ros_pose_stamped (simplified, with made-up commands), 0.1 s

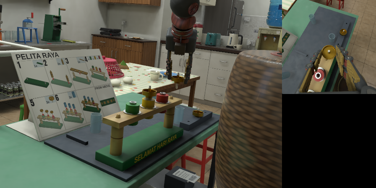R 473 -174 232, 28 -48 -83, -86 -52 1, 43. Camera -76 680 410, 62 -75 -25, -75 -65 9
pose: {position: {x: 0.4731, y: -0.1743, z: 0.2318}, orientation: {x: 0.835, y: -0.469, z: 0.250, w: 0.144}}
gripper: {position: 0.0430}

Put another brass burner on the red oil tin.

pose: {position: {x: 0.4714, y: -0.1260, z: 0.2495}, orientation: {x: 0.841, y: -0.460, z: 0.249, w: 0.136}}
gripper: {position: 0.0342}
